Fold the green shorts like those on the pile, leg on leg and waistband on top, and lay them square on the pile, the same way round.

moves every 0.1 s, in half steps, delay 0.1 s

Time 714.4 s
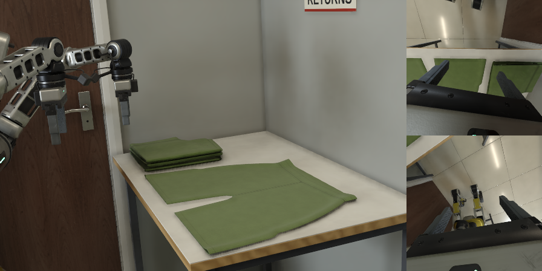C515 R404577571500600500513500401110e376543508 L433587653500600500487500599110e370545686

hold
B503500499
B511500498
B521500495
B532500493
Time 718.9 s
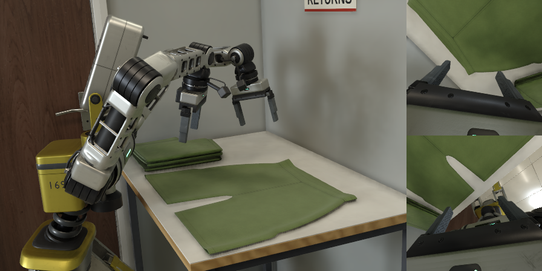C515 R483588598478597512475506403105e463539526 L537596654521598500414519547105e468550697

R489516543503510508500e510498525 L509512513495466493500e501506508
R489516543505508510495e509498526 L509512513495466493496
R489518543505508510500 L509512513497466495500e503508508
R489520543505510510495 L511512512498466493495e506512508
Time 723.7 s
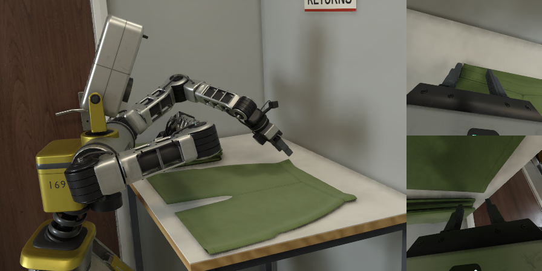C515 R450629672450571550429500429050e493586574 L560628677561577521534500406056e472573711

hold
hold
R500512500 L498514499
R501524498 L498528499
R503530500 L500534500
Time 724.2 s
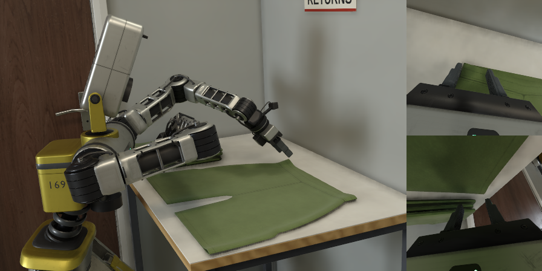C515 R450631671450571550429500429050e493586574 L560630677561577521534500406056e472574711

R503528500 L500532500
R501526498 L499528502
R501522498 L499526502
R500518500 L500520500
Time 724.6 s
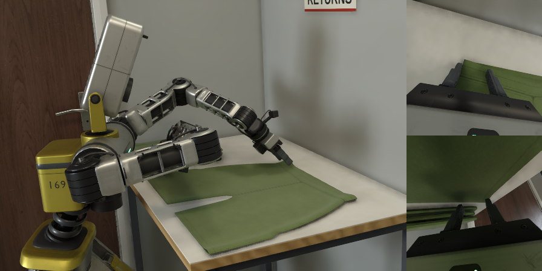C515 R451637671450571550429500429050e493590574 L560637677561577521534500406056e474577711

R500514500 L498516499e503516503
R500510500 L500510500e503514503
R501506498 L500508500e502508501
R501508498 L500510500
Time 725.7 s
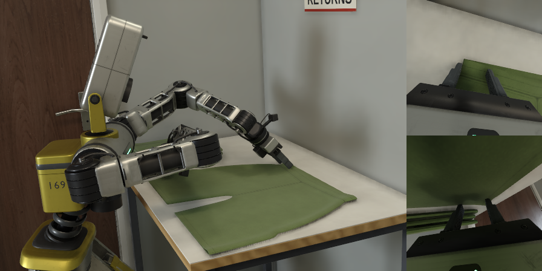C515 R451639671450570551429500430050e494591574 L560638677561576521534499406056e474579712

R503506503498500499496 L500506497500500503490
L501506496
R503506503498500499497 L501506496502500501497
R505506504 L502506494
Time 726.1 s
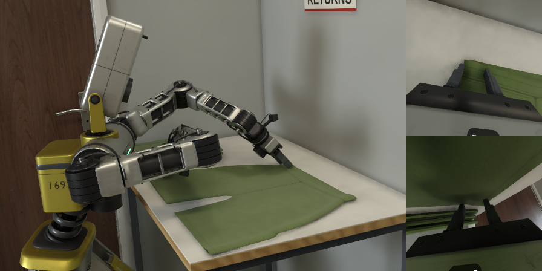C515 R451639672450570551429500430042e493591574 L560638677561576521534499406046e474579712

R505506504498500499496 L501506496502500501496
L501506496
R503506503500500500496 L501506496500500503496
R505506504 L504506495
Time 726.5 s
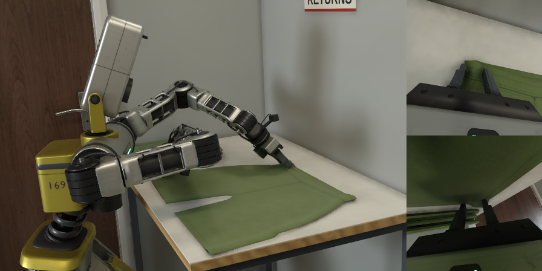C515 R451639672450570550429500430036e493592574 L560638675561576522534500406039e475579711

R505506504498500499496 L503506497500500503495
R503506503 L501506496
R503506503498500499496 L501506496500500500496
R503506503 L502506494
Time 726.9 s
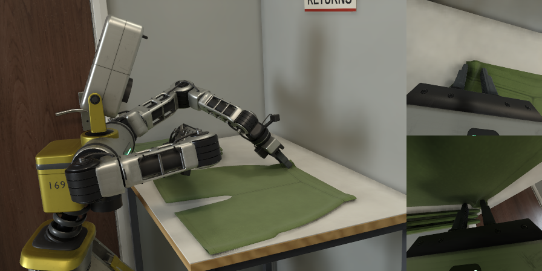C515 R452639673450570550429500430028e493592574 L561638675561576522534500406030e476579710

R503506503498500499496 L502506494499500502496
R505506504 L502506494
R505506504500500500496 L501506496502500501495
L501506496
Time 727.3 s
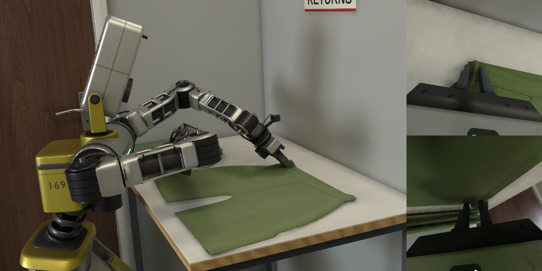C515 R453639673450571550429500430021e493592575 L561638673561576522534500406022e476579709

R503506503498500499495 L501506496499502502496
L502506494
R502506504498500499494 L504506495499500502493
R503506503500500500494 L504506495502500501493
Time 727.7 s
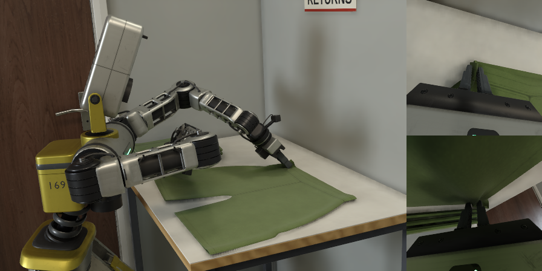C515 R453639674450570550429500430013e493592575 L561638672561576522534500406013e477579709

R503506503500500500495 L501508498
L501508498499500502500
hold
hold
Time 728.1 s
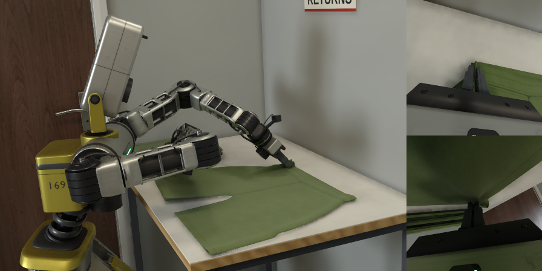C515 R454639674450570551429500430002e493593575 L562638672561576522534500406006e478579708

L500508500
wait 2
R501496498 L501502498
R503486497 L501494498
R502476494 L501490496
R504470490 L502484494500500500490
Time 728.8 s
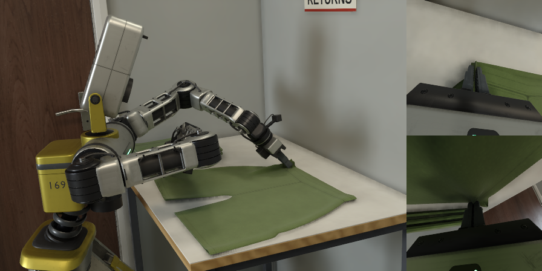C515 R454637674450571551429500430002e493592575 L562638672560577522534500406006e477579708

R506466484 L502480494
R507460480502498501500 L502478494
R508454475 L505476491
R509450471500500503500 L505474488
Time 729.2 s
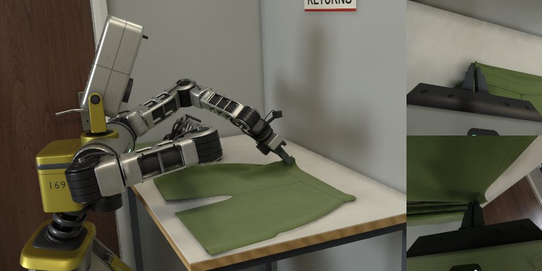C515 R455630670450570551429500430002e494588571 L562634670560577522534500406005e478577707

R512448465502500504500 L505472485
R513448461 L506472484
R511446462503500503500e504474456 L507472482
R509448465503500503500 L506472484
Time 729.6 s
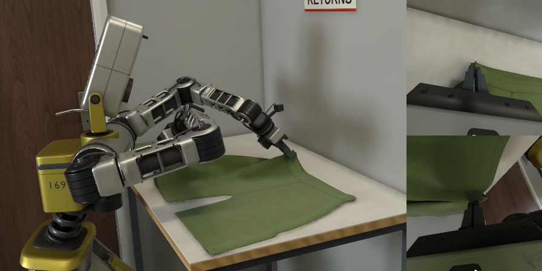C515 R458617662449569552429500430002e496583561 L563627667560577522534500406005e479574704

R509448468505500504500 L506472484501500498500
R510450467505500507500 L507474482
R511452462503500505500 L509476481501500498500e507482480
R511456462503498505500 L509478481
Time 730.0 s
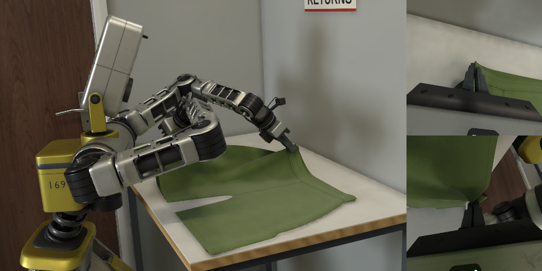C515 R460607656447565554429500430002e496581555 L564622664561576522534500406005e480572702

R510460464505500504500 L507478482503500500500
R512466465505500504500 L506482481
R510468467505500504500 L504484483
R509474474 L505488485503498500500
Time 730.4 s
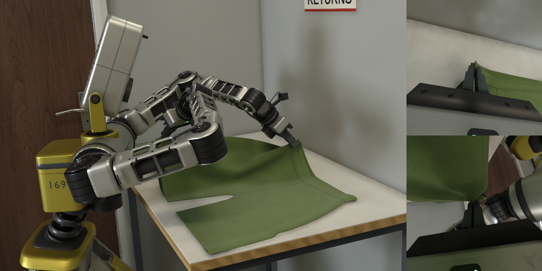C515 R463598647445562556429501430002e496580545 L566617659561576523533502406005e482569697

R505486485500500503500 L504492493
hold
R500500500
hold
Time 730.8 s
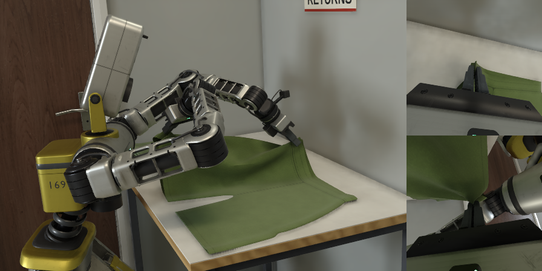C515 R464595644444561557429500430002e496580543 L567616657561576524534503406005e483568695

hold
hold
hold
hold
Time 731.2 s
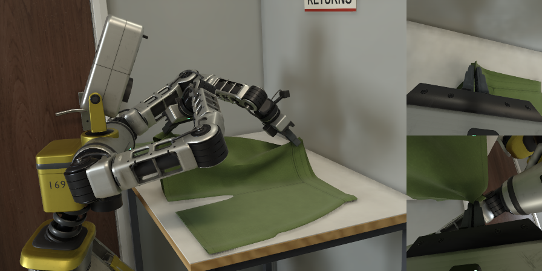C515 R464595644444561557429500430002e496580543 L567616657561576524534503406005e483568695

hold
hold
hold
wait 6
R504490493502500501500 L503496497
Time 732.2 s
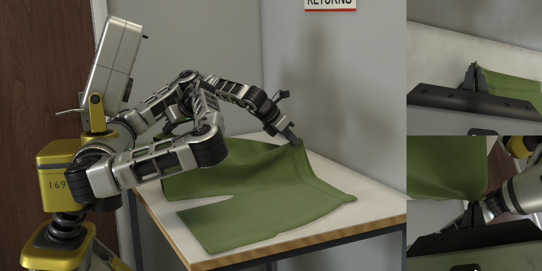C515 R464595644444561557429500430002e496580543 L567616658561576524534503406005e483568695

R507480482 L505490491
R509472474503500503500 L505486485
R511468469505500504500 L504484483503500500500
R514464462505500504500 L507482480
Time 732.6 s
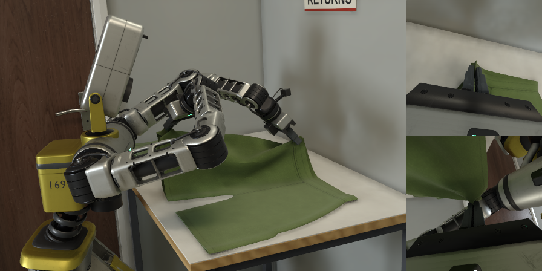C515 R466590640443559558429500430002e496580540 L567614655561576524534503406005e483568694

R517462456503498505500 L510480477503500500500
R518462455503498505500 L508482475503500500500
R518466455506500505500 L508484475503500500500
R518468452506500505500 L509486474503500500500
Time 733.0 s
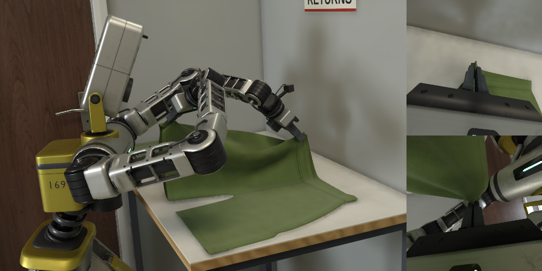C515 R470581629441554560429500430002e495581531 L569609650561575526534505406005e486566687

R519472448505500504500 L511486472503500500500
R522474447503500505500e489502461 L511488472503500500500
R520476446503500505500 L509488474503500500500
R520478446505500504500 L511490472503500500500
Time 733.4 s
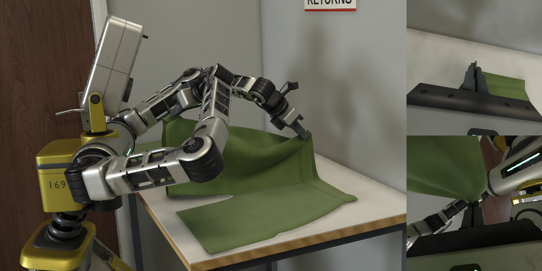C515 R474576619439550561429500430002e493582525 L571607644560575527534507406005e488565682

R520480443505500504500 L511490472503500500500
R521484442505504504500 L511492469
R520488440505508504500 L511494469503502500500
R520494440505512507500 L511498469
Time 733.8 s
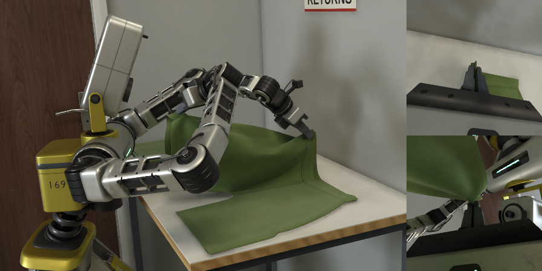C515 R478572607440546565427501432002e490585516 L574605638560575528534508406005e490565675

R520500440505514507500 L511500469503500500500
R523504440505514504500 L511502469
R523508440505514504500e462518446 L511502469503500500500
R521512442505514504500e461516450 L511504469503500500500
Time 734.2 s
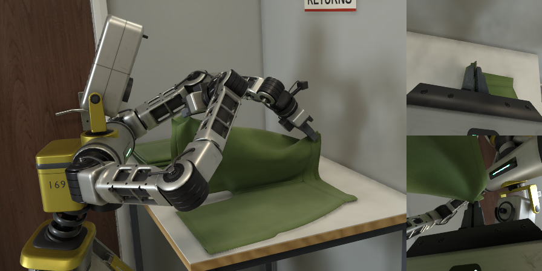C515 R484573592446541573420500441002e482591501 L576605631560574530534510406005e492566666

R521514442505512504500e458524451 L511506469504500498500
R519514445506512502500 L511508472
R516516451505512504500 L510508477503500500500
R515518458505510504500 L508510478
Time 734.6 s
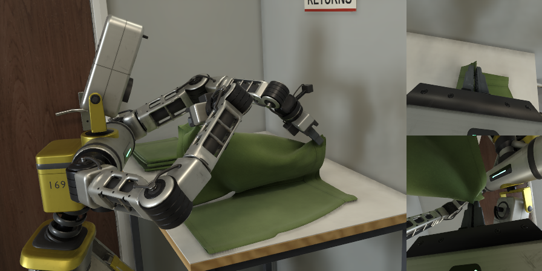C515 R487576582451537579415500448002e475594494 L578606625560573531534512407005e493568660

R513516464504508501500 L507508480
R508510478502506501500 L505504488
hold
hold
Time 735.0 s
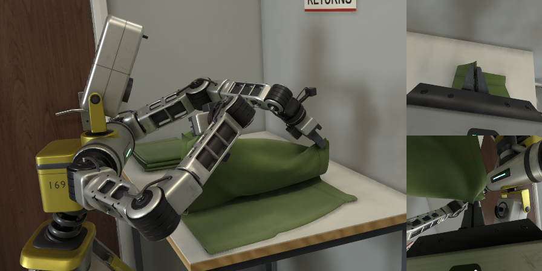C515 R490578575455534583412500452002e469598488 L579608622560573531534512407005e494570654

hold
hold
hold
hold
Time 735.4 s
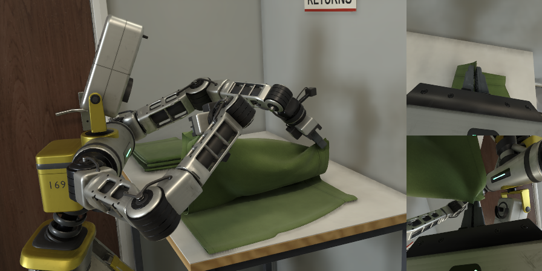C515 R490578575455534582412500452002e469597488 L579608622560573531534512407005e494570654

hold
hold
hold
hold
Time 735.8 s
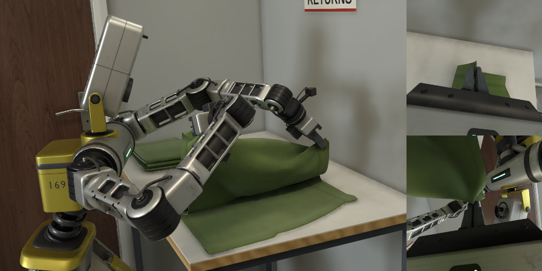C515 R490578575455535582412500452002e469597489 L579608622560573531534512407005e494570654

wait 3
R503506487503502500500 L502502494
R509512474506506502500 L505506488501500498500
R514520462509508505500 L507510480
R517526456509510505500 L507512477
R516532451510510506500 L508514475500500497500
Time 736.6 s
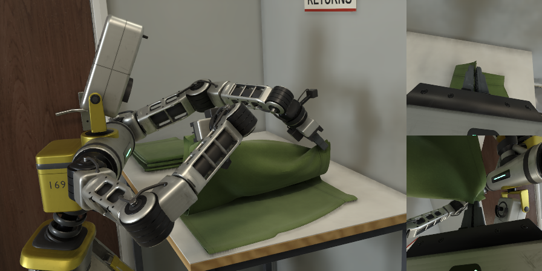C515 R492581571458530585410500456002e465600486 L580609620561573532534512407005e494571652

R518536449512512505500 L509516474
R518542452512512505500 L511520475501502496500
R516548453512512505500 L511520475
R514552456512512505500 L508524478500500497500
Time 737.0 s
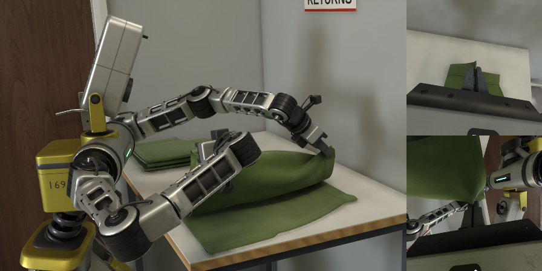C515 R496589560464521591407500464002e455604480 L582612614562572531534512407005e495575646

R514552459512512505500 L507526480500500497500
R513554464513512503500 L506526481
R510556467513512503500 L506526481500500497500
R508554472509508502500e477498493 L506526484
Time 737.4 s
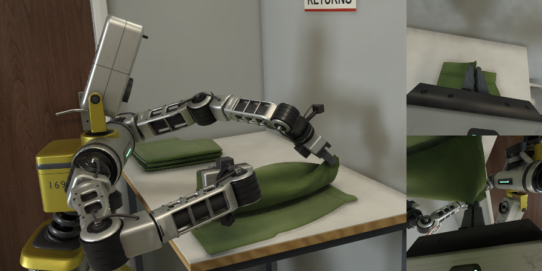C515 R499600551472511595404500472002e446607477 L584618609563571531533511406005e495579640

R507550477 L506526487
R506546481500502500500 L506524490
R502544486 L504522490
R502538489 L502518494
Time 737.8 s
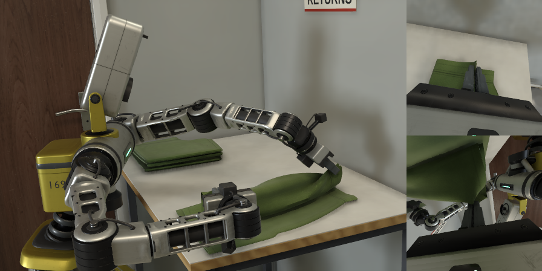C515 R500611546476507597403500476002e443607476 L585624606564571531534510406005e495584636

R502532491 L501516496
R502526494 L503514497
R501520496 L503510497
R498512499 L501506498
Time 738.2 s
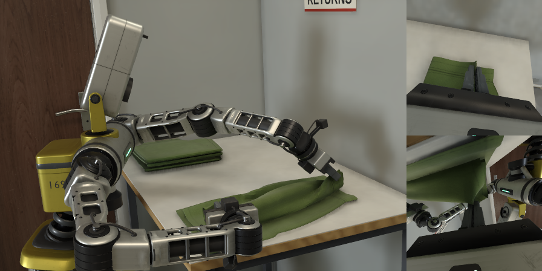C515 R501618544477507597403500477002e443609476 L585627605564570531534510406005e494586634

R498506499
hold
L500500500
R500498500
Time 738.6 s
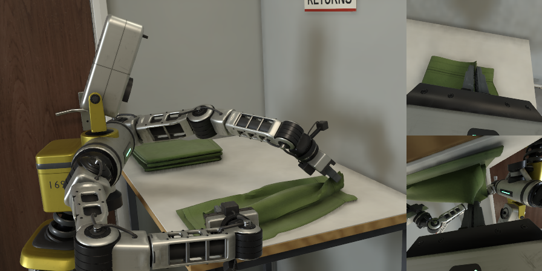C515 R501620544477507597403500476002e443609476 L585628605564570531534510406005e494587633

L500500500500500500513
hold
hold
hold
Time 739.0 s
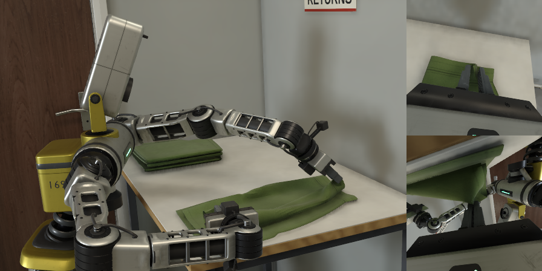C515 R501620544476507597403500476002e443609476 L585628605564570531534510406018e494587633

L500500500500500500514
hold
L500500500500500500514
L500498500
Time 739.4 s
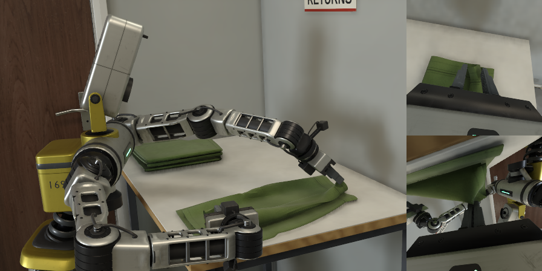C515 R501620544476507597403500476002e443609476 L586628605564570531534510406045e494587633

L500494500500500500512
L498486499
L494480498500500500506
L491472498
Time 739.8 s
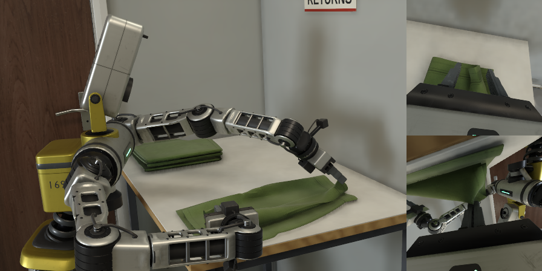C515 R501620544476507597403500476002e443609476 L585626605564570531534510406064e494586633

L489466501
L486462504
L483460504
L482462503
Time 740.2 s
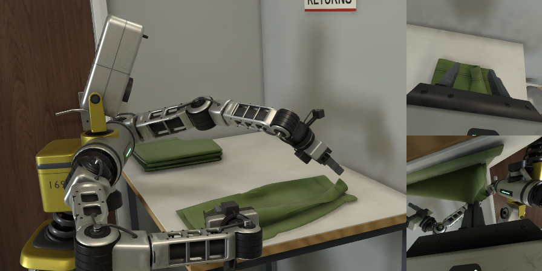C515 R501620544476507597403500476002e443609476 L583618605564570531534510406064e494581636

L485468503
L492482503
L497494503
hold
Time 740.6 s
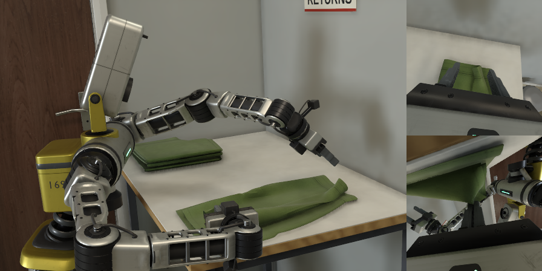C515 R501620544476507597403500476002e443609476 L580613605564570531534510406064e494576639

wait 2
R501504496504500501500
R502508491506500502500
R504512490509500502500
R505514488511500502500
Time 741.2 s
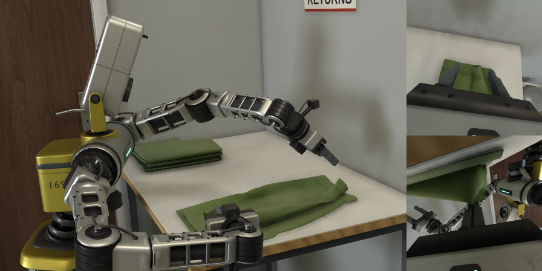C515 R501621542476504597403500476002e444610477 L580613605564570531534510406064e494576639

R503516487511500502500
R503518487513500503500
R505520488513500503500
R505522488513500503500
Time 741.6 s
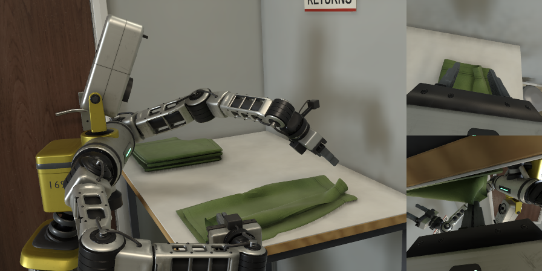C515 R502624540476496597403500476002e445613477 L580613605564570531534510406064e494576639

R504520490513500503500
R502518491511500502500
R502516494509500502500
R501514496506500502500
